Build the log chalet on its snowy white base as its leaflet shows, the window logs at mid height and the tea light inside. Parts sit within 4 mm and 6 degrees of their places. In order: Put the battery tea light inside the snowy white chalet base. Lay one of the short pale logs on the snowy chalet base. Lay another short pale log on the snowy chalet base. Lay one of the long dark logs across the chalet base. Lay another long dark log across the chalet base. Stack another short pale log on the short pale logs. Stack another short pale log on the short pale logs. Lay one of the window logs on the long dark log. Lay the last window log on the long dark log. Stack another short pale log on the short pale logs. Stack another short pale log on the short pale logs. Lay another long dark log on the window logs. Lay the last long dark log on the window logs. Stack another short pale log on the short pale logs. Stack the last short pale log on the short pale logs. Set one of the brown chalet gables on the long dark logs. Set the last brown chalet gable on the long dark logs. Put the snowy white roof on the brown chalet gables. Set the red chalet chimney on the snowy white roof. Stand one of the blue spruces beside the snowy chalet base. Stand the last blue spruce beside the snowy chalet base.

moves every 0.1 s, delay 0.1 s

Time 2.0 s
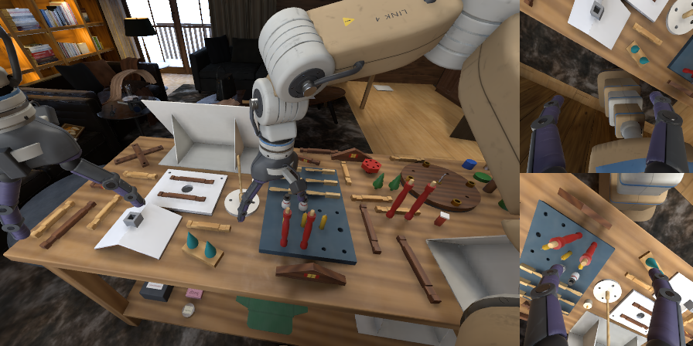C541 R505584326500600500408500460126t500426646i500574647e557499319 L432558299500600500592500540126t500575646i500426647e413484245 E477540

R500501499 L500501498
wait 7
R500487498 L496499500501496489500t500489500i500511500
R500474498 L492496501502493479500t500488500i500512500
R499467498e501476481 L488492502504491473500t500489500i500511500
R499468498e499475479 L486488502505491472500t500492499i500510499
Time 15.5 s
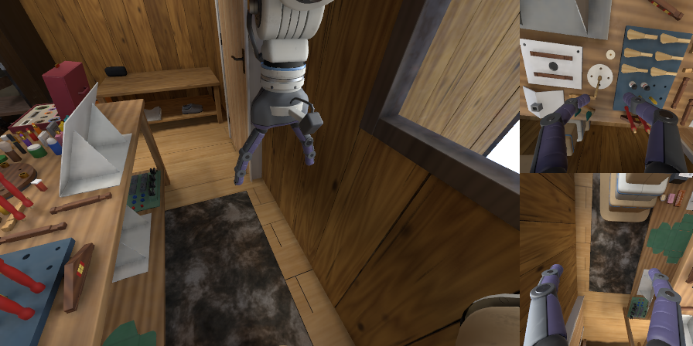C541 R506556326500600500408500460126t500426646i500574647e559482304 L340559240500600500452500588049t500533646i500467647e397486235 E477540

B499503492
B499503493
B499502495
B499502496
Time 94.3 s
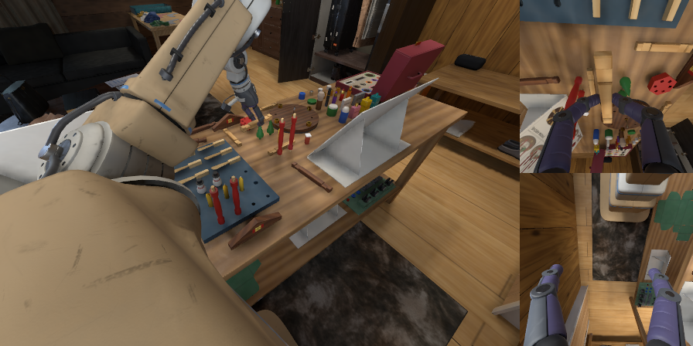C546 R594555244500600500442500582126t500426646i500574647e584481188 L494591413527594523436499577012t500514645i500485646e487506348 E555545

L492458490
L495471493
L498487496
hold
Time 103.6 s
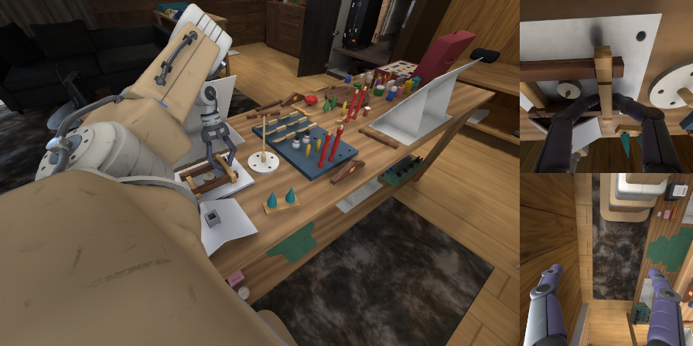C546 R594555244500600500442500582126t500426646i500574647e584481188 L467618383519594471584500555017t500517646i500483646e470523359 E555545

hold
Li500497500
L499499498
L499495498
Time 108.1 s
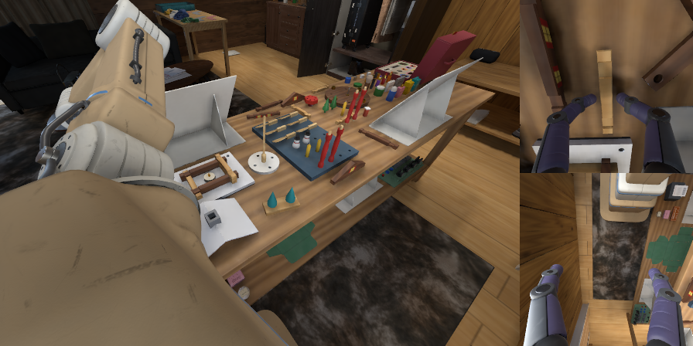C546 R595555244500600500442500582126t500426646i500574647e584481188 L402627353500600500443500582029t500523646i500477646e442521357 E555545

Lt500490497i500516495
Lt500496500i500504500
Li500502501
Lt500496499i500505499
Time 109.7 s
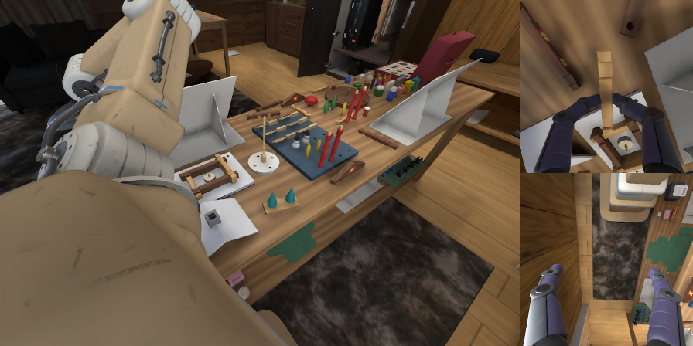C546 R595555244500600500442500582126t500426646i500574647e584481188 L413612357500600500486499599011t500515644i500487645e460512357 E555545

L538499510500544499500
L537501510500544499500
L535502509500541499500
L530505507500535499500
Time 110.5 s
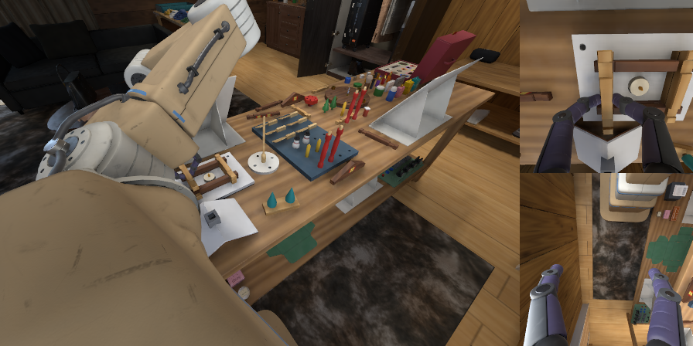C546 R594555244500600500442500582126t500426646i500574647e584481188 L441613365500600499582500557011t500515644i500487645e484515353 E555545

L500502499
L499501498501500500500
hold
hold
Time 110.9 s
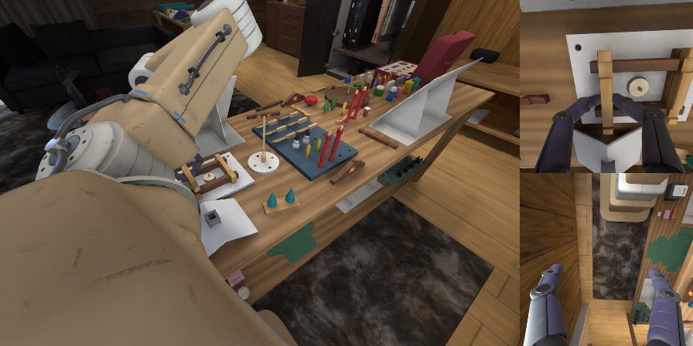C546 R594555244500600500442500582126t500426646i500574647e584481188 L441614365500600500583500556011t500515644i500487645e484516353 E555545

hold
hold
L500500499
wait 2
L500501499
L500502499
L500504499
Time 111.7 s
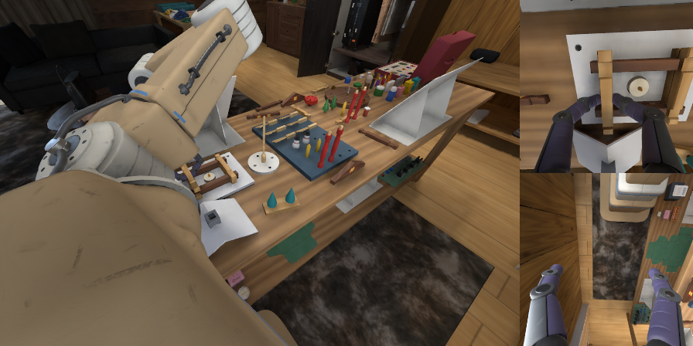C546 R594555244500600500442500582126t500426646i500574647e584481188 L441614365500600500583500556011t500515644i500487645e484516353 E555545

L500505499
L500505498
L500506498
L500506498
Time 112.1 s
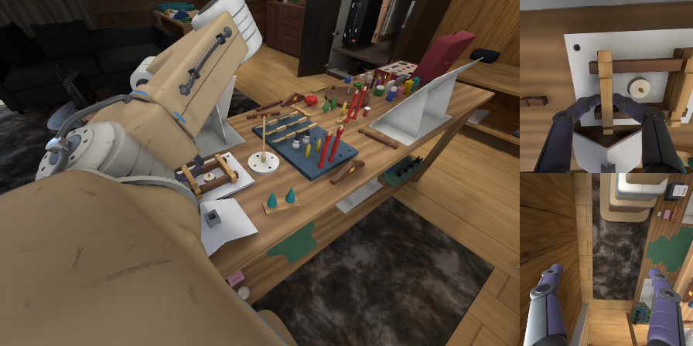C546 R594555244500600500442500582126t500426646i500574647e584481188 L441616365500600500583500556011t500515644i500487645e484517354 E555545

L500505499
L499505499
L499505499
L500505499
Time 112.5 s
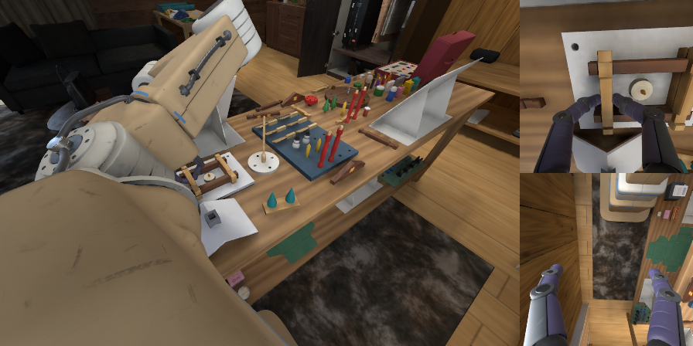C546 R594555244500600500442500582126t500426646i500574647e584481188 L441618365500600500583500556011t500515644i500487645e484518354 E555545

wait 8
Lt500486494i500522490
Lt500498499i500504499
Lt500502500i500499500
Lt500504500i500497500
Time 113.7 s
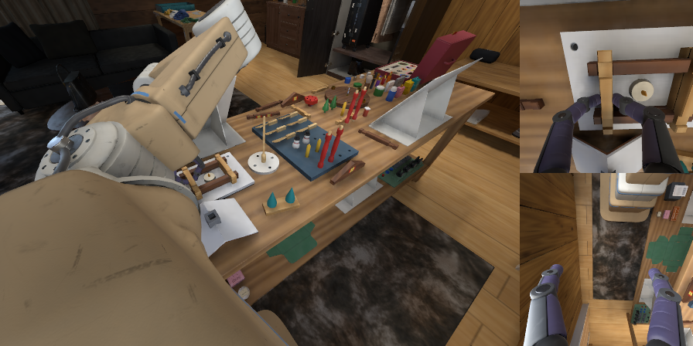C546 R594555244500600500442500582126t500426646i500574647e584481188 L441619365500600500583500556012t500515645i500486645e484519355 E555545

Li500497500
hold
hold
Lt500502500i500497500
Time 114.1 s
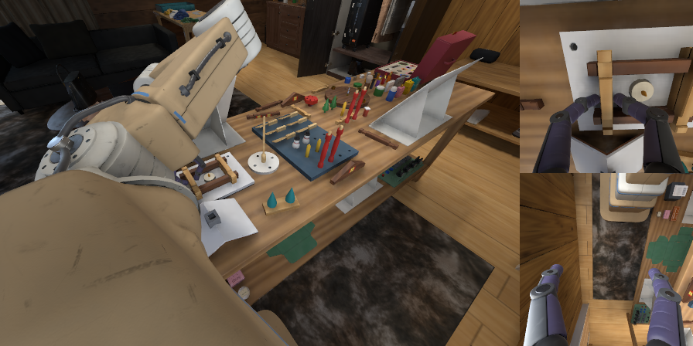C546 R594555244500600500442500582126t500426646i500574647e584481188 L441619365500600500583500556020t500519645i500483645e484519355 E555545

L499498498t500503501i500496501
L499494498t500503501i500496501
L496487496500496499500i500497501
L490479491500490499500
L482476484500481500500
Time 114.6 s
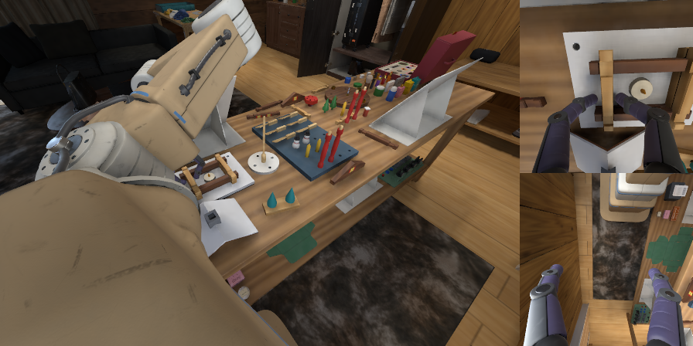C546 R594555244500600500442500582126t500426646i500574647e584481188 L441616365500600500582500557026t500522646i500479646e483517354 E555545

L473480476500471500500t500501500
L466487469500463500500
L462495466500459500500
L461499465499458500500
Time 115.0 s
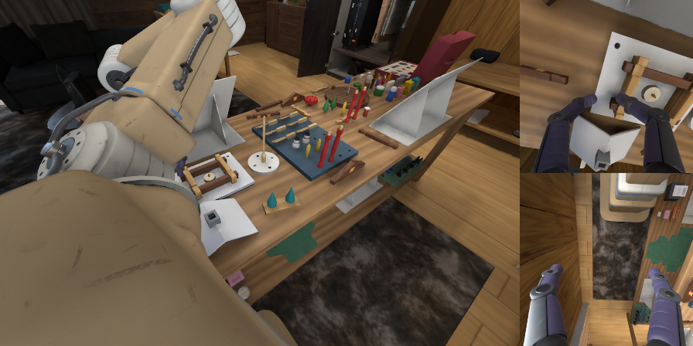C546 R594555244500600500442500582126t500426646i500574647e584481188 L430608356500600501555499583028t500523646i500478646e475511354 E555545

L461501465499457500500
L461502465499457500500
L461505465500458500500
L462510466500460500500
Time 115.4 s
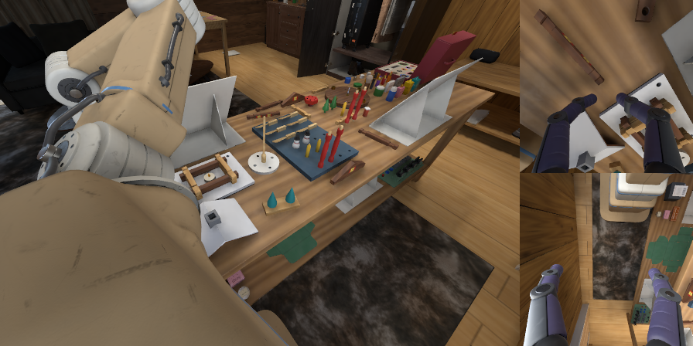C546 R594555244500600500442500582126t500426646i500574647e584481188 L415607342501600500498500600028t500523646i500478646e458512357 E555545

L468518471500466500500
L475521477499473500500
L484519485500482501500
L492512492500491501500
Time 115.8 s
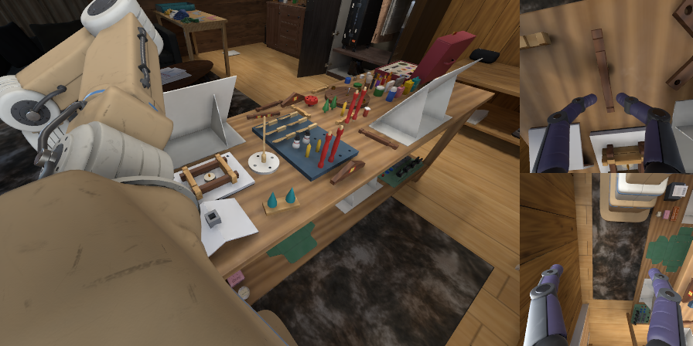C546 R595555244500600500442500582126t500426646i500574647e584481189 L402614330502600500450501586028t500523646i500478646e439518356 E555545

L497506496
hold
L500501499
hold
hold
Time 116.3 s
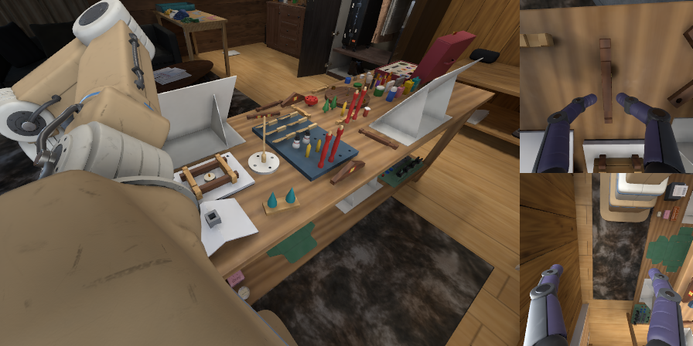C546 R595555244500600500442500582126t500426646i500574647e584481189 L400617328501600500443500582028t500523646i500478646e435520355 E555545

L500507499
L500513500
L499520500
L499522500500500501500
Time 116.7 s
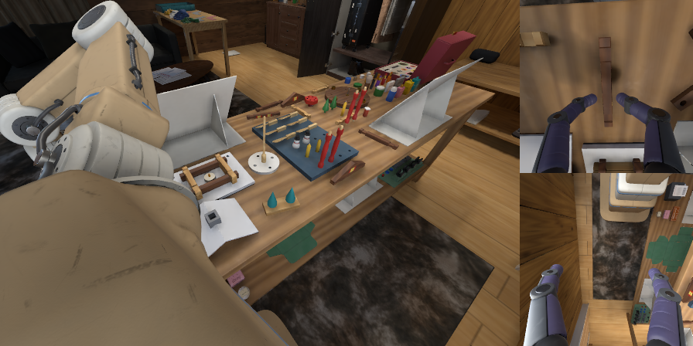C546 R595555244500600500442500582126t500426646i500574647e584481189 L400619329501600500443500582028t500523646i500478646e434521355 E555545

L500519499
L500513499
hold
L500503499
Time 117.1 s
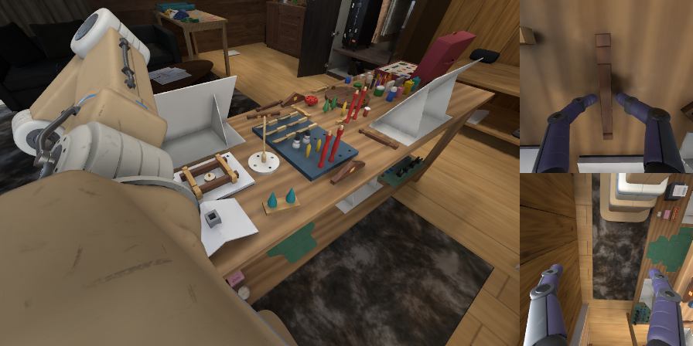C546 R595555244500600500442500582126t500426646i500574647e584481189 L400627329500600500443500582028t500523646i500478646e432524355 E555545

hold
hold
Lt500495500i500504500
Lt500491500
Lt500494500i500505500
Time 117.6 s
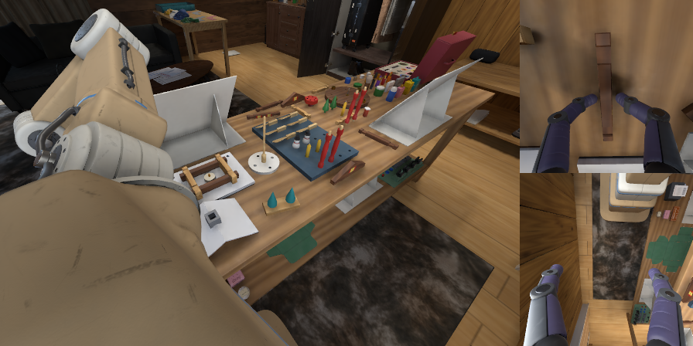C546 R595555244500600500442500582126t500426646i500574647e584481189 L400627329500600500443500582025t500521646i500479646e432524355 E555545

Lt500496500i500505500
Lt500497500i500504500
Lt500501500i500501500
Lt500491496i500514494
Lt500483492i500526487
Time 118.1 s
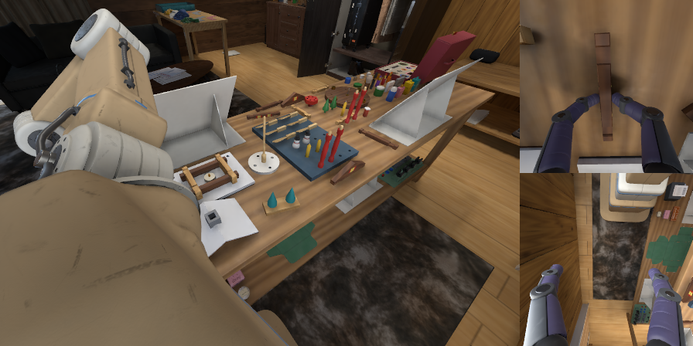C546 R595555244500600500442500582126t500426646i500574647e584481189 L400627329500600500443500582016t500516646i500483647e432524355 E555545

L500500499t500479490i500530484
L500496499i500528486
L502490500
L507480505t500481491
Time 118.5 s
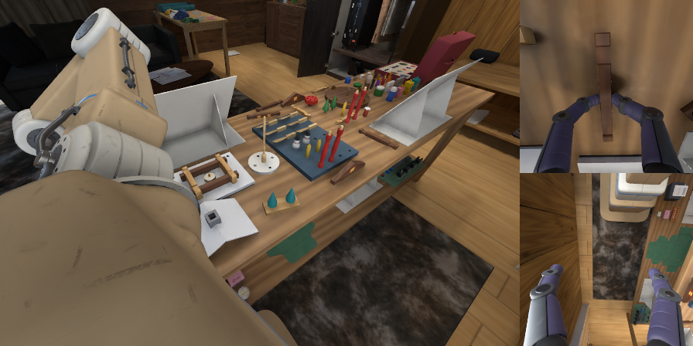C546 R595555244500600500442500582126t500426646i500574647e584481189 L400626329500600500443500582012t500514645i500485646e432524355 E555545

L512471513
L521466522
L528467530
L535475537t500482492i500527487
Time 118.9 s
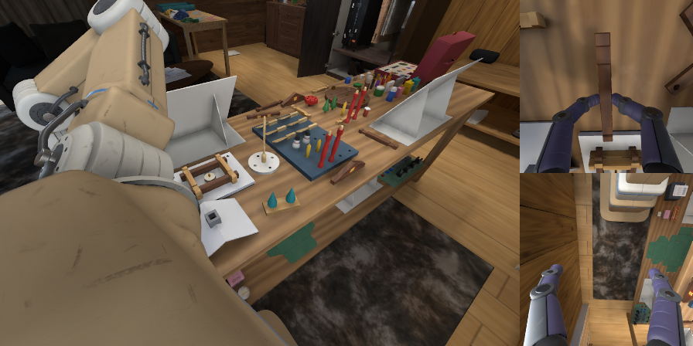C546 R595555244500600500442500582126t500426646i500574647e584481189 L406613336499600500443500582012t500514645i500485646e443516356 E555545

L538485541500501499500
L540493544i500526487
L541498544t500483492
L543500545
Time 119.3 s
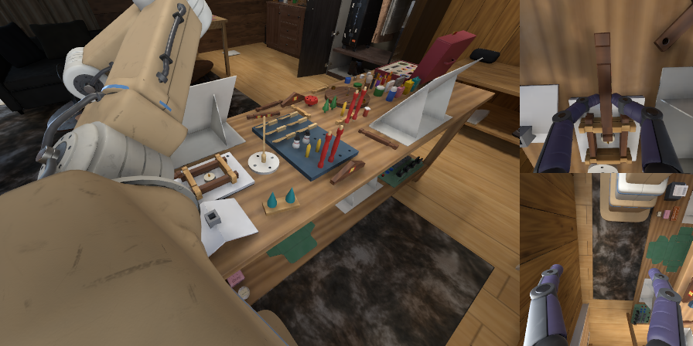C546 R595555244500600500442500582126t500426646i500574647e584481188 L421608353500600500444500583012t500513645i500485646e464509355 E555545

L543501546i500525488e533493490
L542501545e525495491
L539502542501501500500e519498493
L533505535
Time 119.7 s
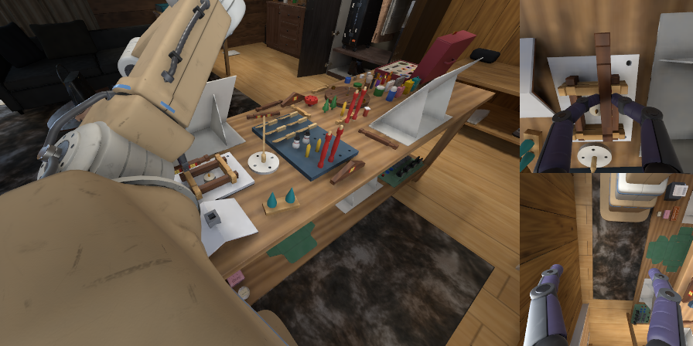C546 R594555244500600500442500582126t500426646i500574647e584481188 L439608372500600499444501583012t500513645i500485646e477507352 E555545

L525508527
L514509515
L506508506501500499500
L502505500
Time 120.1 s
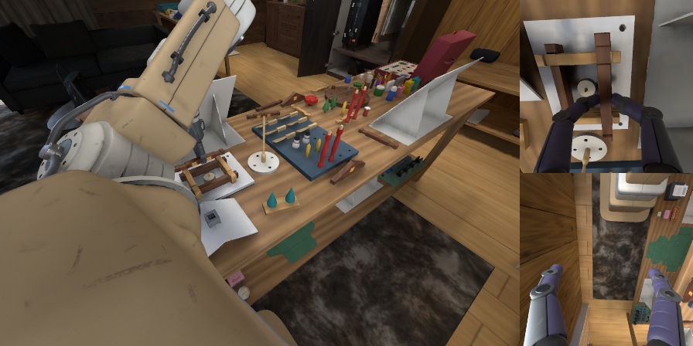C546 R594555244500600500442500582126t500426646i500574647e584481188 L448611382499600499445500583012t500513645i500485646e481509352 E555545

hold
hold
hold
hold
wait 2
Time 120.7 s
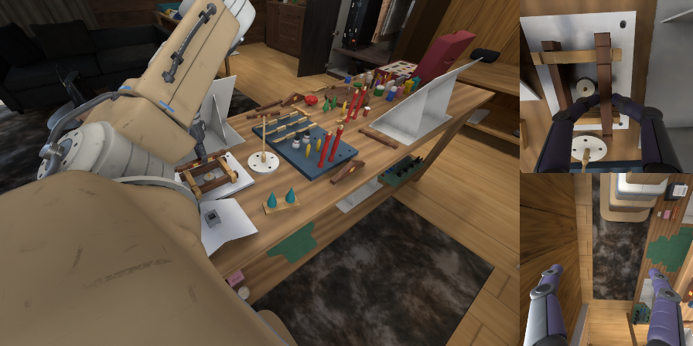C546 R594555244500600500442500582126t500426646i500574647e584481188 L448611382500600500445500583012t500513645i500485646e481510352 E555545

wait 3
L499502500
L499504501
L499506500
L499506500
L499506499
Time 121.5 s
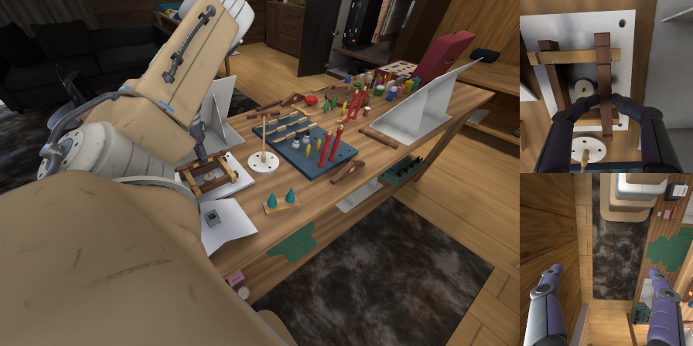C546 R594555244500600500442500582126t500426646i500574647e584481188 L448612383500600500445500583012t500513645i500485646e480511353 E555545

L500506499
L500506499
L500506499
L499504498
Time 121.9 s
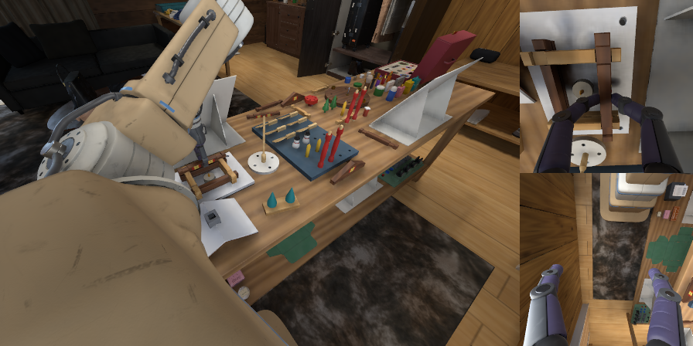C546 R594555244500600500442500582126t500426646i500574647e584481188 L448615383500600500445500583012t500513645i500485646e480513354 E555545

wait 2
L500501499
Lt500486494i500521491
Lt500494498i500509497
Lt500501500i500499500
Lt500503500i500497500
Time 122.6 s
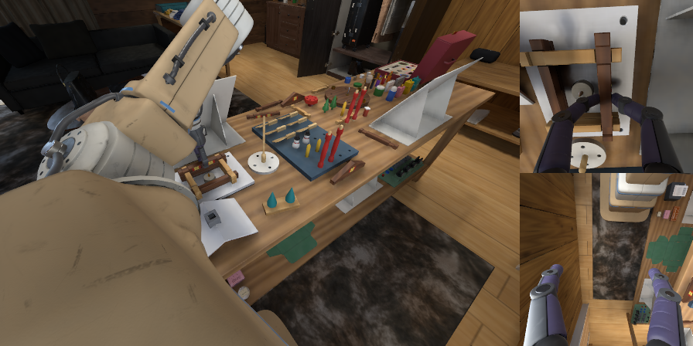C546 R594555244500600500442500582126t500426646i500574647e584481188 L448616383500600500445500583012t500514645i500485646e480513354 E555545

Lt500505500i500496500
Lt500507500i500494500
hold
Li500497500
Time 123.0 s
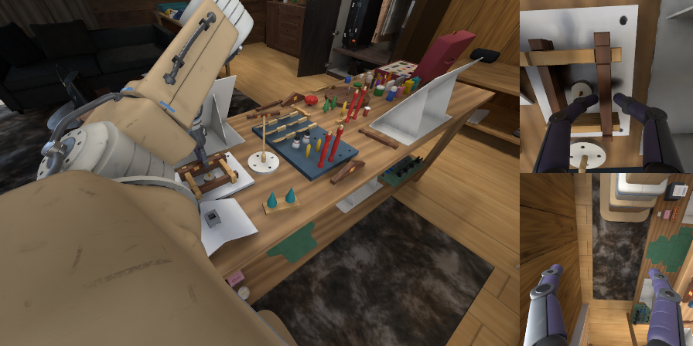C546 R594555244500600500442500582126t500426646i500574647e584481188 L448616383500600500445500583024t500520645i500480646e480513354 E555545

hold
L500496499t500501501
L500489499
L500475499
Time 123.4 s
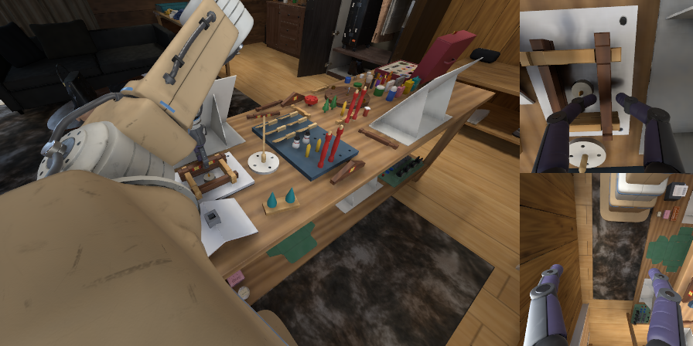C546 R594555244500600500442500582126t500426646i500574647e584481188 L448615383500600500445500583028t500523646i500478646e480513354 E555545

L500460498
L500446498
L499438498
L499437499
